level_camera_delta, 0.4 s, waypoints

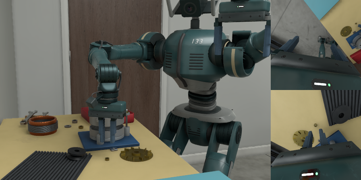R -87 310 904, -1 100 -1, -97 0 24, 23. L 266 25 749, 0 100 0, -78 0 62, 110. Base. Camera 381, 0 17 99, 100 -1 0

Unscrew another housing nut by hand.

R516439563500561499500 L500500500 B500500500
